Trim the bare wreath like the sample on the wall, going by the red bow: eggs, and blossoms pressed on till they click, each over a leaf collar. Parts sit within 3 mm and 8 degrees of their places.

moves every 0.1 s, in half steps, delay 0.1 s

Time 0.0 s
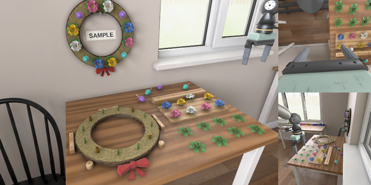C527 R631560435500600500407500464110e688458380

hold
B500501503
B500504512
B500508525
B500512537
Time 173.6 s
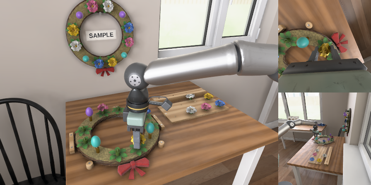C527 R499605356500600496485496401039e587532342

hold
hold
hold
hold
R500486500
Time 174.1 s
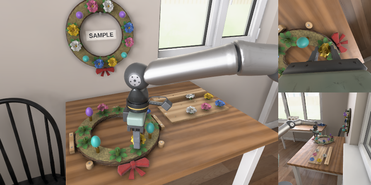C527 R499605356500600496485496401039e587532342

R500468500
R504452503
R512446510
R535440525
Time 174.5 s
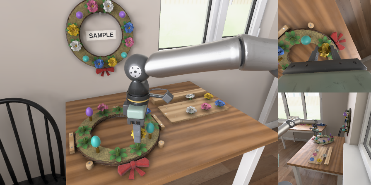C527 R500597357500600496485496401039e588530343

R558440541
R576454552
R585478556
R589500559
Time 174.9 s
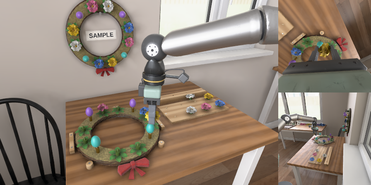C527 R513587366500600496485496401039e598514344

R587518560e549448509
R583540555
R572558547
R555572535
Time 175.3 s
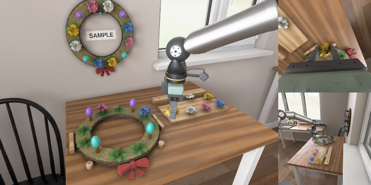C527 R532593378500600496485496401039e609502347

R537578522
R521568512
R509552505
R502538499
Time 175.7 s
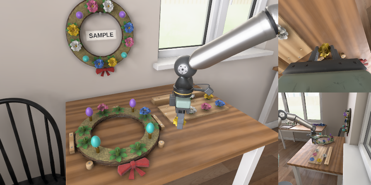C527 R540608383500600496485496401039e609502350

R501530497
R500524500
R500518500
R500512500
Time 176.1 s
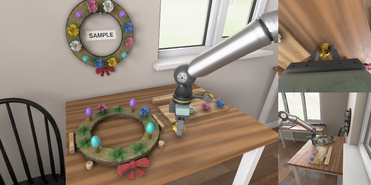C527 R540615382500600496485496401039e606505351

R500504500500500500516
R500500500
hold
hold
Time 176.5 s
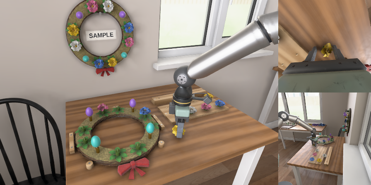C527 R540615382500600496485496401055e606505351

hold
hold
hold
hold
hold
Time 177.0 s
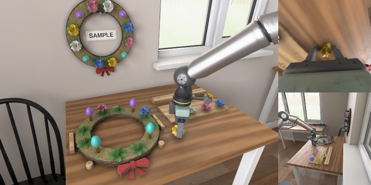C527 R540615382500600496485496401055e606505351

hold
R500478500
R501456502502498499505
R499452498507486496500
R496464495513472494500
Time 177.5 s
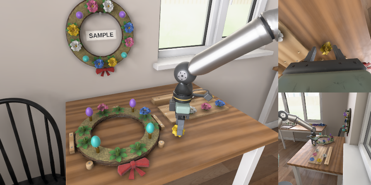C527 R540609383501600497486497401060e609503349

R496476493519460489500
R497482495522452487500
R496486491523448484500
R496488493523448480500
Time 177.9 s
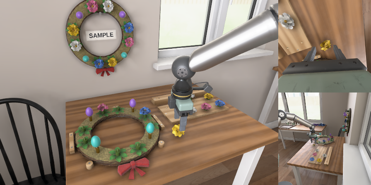C527 R539604381508599513519511402060e608502343

R496490493522450476500
R496490495521450474500e485514465
R497492495520450472500
R496490493519452471500
